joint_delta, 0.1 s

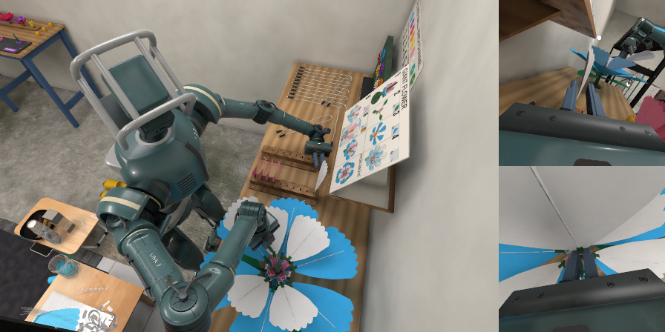R joints 111 35 -117 125 -95 67 -58, 388 -108 995, 20 2 -98, 53 84 13, 9. L joints 47 42 -67 30 -7 96 -112, 517 312 918, 21 -97 8, -97 -20 15, 17. Torso joints 442. Base. Camera 453 -434 1877, -19 56 -81, 96 28 -3

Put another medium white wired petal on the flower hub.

R491535477521496498342491 L500501500502500498501500 B500500500
